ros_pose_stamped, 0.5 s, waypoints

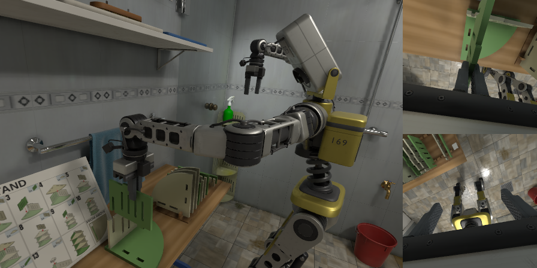R 348 -77 520, 0 0 -100, 0 -100 0, 110. L 364 591 236, 1 0 -100, 16 -99 0, 7. Base. Camera -108 928 602, 57 -77 -28, -79 -61 8
right_pose: {position: {x: 0.3481, y: -0.0770, z: 0.5205}, orientation: {x: -1.000, y: 0.000, z: 0.000, w: 0.000}}
right_gripper: {position: 0.1100}
left_pose: {position: {x: 0.3639, y: 0.5908, z: 0.2359}, orientation: {x: 0.997, y: 0.081, z: 0.004, w: 0.002}}
left_gripper: {position: 0.0073}
base: {forward: 0.0000, left: 0.0000, turn_left: 0.000}

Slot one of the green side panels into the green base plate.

right_pose: {position: {x: 0.3482, y: -0.0773, z: 0.5206}, orientation: {x: -1.000, y: 0.000, z: 0.000, w: 0.000}}
left_pose: {position: {x: 0.3614, y: 0.5971, z: 0.1626}, orientation: {x: 0.995, y: 0.104, z: 0.005, w: 0.004}}
left_gripper: {position: 0.0002}
